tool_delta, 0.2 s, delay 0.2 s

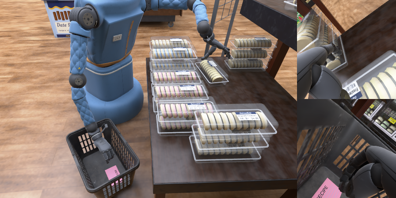R -233 1014 694, 20 95 -25, 60 -33 -73, 0, tips 19 41 122, 24 51 120, 6 46 117, -14 68 121. L 413 547 1079, 0 100 0, -99 0 -17, 96, tips 17 37 106, 32 -130 106, 6 -131 108, -21 -131 104. Camera 1144, 0 62 78, 100 0 0

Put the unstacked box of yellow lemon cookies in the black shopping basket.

R499500500500500500528t498479501i501517504m500523507r500504500 L500502518t500500500i500500501m500500500r500500500
